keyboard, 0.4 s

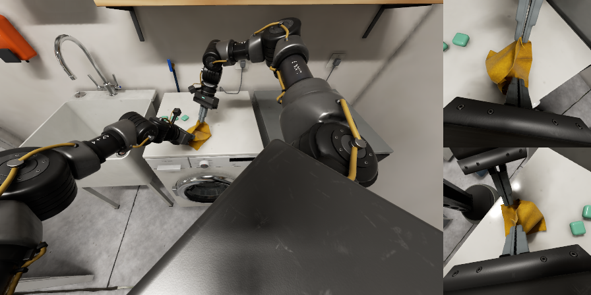R -98 481 547, -29 88 -37, -79 0 61, 2. L -141 520 473, 41 74 53, 79 0 -61, 2. Camera 586, 0 79 61, 100 0 0

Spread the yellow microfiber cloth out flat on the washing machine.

R> d7 r26 w33 i7 e2 j2 x2 L> a10 r33 w3 i3 q2 l2 x2
